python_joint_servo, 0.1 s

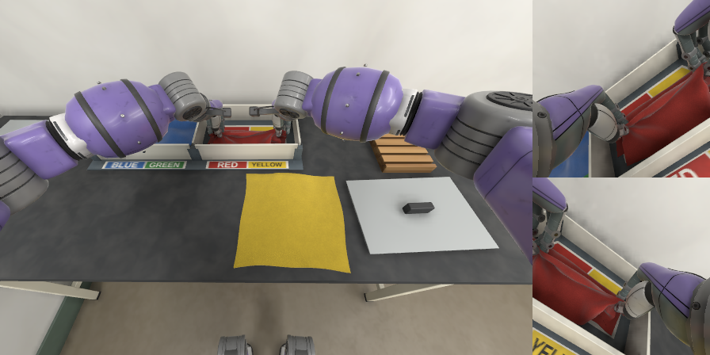R joints 105 23 -92 81 41 -63 69, 641 -36 50, 4 0 -100, 100 4 4, 0, tips 16 41 124, 21 52 126, 4 50 125, -13 47 122. L joints 95 38 -77 88 40 -61 55, 640 142 49, 5 -1 -100, -100 5 -5, 0, tips 16 -40 123, 22 -52 126, 7 -52 125, -12 -47 122. Torso joints 401. Base. Head 0 54. Camera 169 0 471, 58 0 -81, 0 -100 0
right.servo_j([1.830, 0.397, -1.605, 1.422, 0.721, -1.096, 1.210])
right.gripper.move(0.000)
right.move_thumb(0.016, 0.041, 0.124)
right.move_index(0.021, 0.052, 0.126)
right.move_middle(0.004, 0.050, 0.125)
right.move_ring(-0.013, 0.047, 0.122)
left.servo_j([1.652, 0.656, -1.345, 1.535, 0.692, -1.065, 0.964])
left.gripper.move(0.000)
left.move_thumb(0.016, -0.040, 0.123)
left.move_index(0.022, -0.052, 0.126)
left.move_middle(0.007, -0.052, 0.125)
left.move_ring(-0.012, -0.047, 0.122)
torso.move(0.401)
base.move(0.000, 0.000, 0.000)
head.move(0.001, 0.949)

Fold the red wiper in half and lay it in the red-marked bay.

right.servo_j([1.827, 0.397, -1.606, 1.418, 0.718, -1.092, 1.210])
right.move_thumb(0.020, 0.075, 0.105)
right.move_index(0.019, 0.028, 0.114)
right.move_middle(0.005, 0.041, 0.119)
left.servo_j([1.650, 0.654, -1.345, 1.527, 0.690, -1.059, 0.962])
left.move_thumb(0.020, -0.074, 0.105)
left.move_index(0.019, -0.029, 0.115)
left.move_middle(0.005, -0.040, 0.119)
left.move_ring(-0.012, -0.048, 0.122)
